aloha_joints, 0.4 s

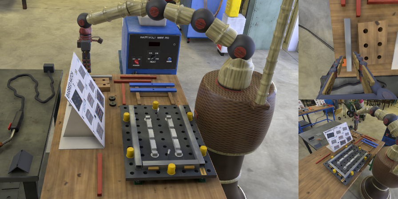R joints 26 64 11 39 0 68 -26, 776 -360 74, -1 0 -100, 0 100 0, 36. Torso joints 290. Base. Camera 695 1383 933, -14 -84 -52, -99 12 7
[0.450, 1.111, 0.186, 0.674, -0.001, 1.178, -0.447, 0.27, 0.290, 0.000, 0.000, 0.000]

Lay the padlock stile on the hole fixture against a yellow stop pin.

[0.451, 1.113, 0.188, 0.675, -0.001, 1.169, -0.448, 0.27, 0.290, 0.000, 0.000, 0.000]
